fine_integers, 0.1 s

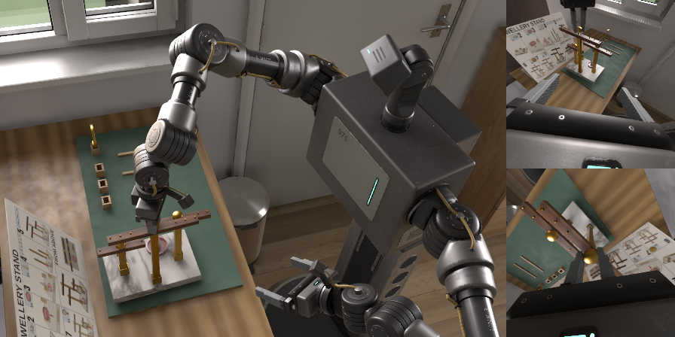R 588 -135 313, 1 0 -100, 63 78 1, 25. L 415 141 357, 33 -83 -46, -94 -30 -13, 110. Base. Camera 886 645 1503, -38 -53 -76, -87 49 9
58785,-13494,31319,10513,29561,95,2464,41476,14104,35687,18133,-14351,12192,11000,0,0,0

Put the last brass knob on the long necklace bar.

58798,-13555,31961,10520,29603,75,1422,41561,14061,35684,18137,-14351,12184,11000,1,-1,2
